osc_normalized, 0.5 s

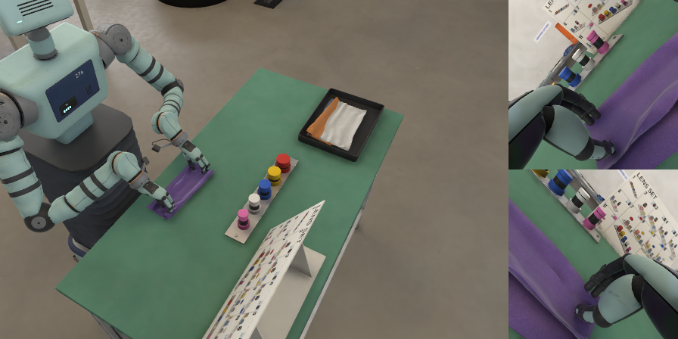R 452 -78 18, 22 -1 -98, 97 -5 22, 20, tips 13 23 104, 18 56 105, 4 56 105. L 455 111 20, 22 -1 -98, -98 4 -22, 34, tips 12 -14 105, 18 -61 105, 4 -61 105. Base. Camera 1078 -609 1103, -31 57 -76, 88 48 0

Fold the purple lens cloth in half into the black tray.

[0.026, -0.008, 0.123, -0.002, 0.040, 0.000, 0.39, -0.001, -0.016, 0.000, 0.000, 0.011, 0.000, 0.000, 0.013, 0.000, 0.028, 0.001, 0.114, -0.003, 0.021, -0.014, 0.25, 0.001, -0.037, -0.009, 0.000, 0.000, 0.000, 0.000, 0.000, 0.000, 0.000, 0.000, 0.000]
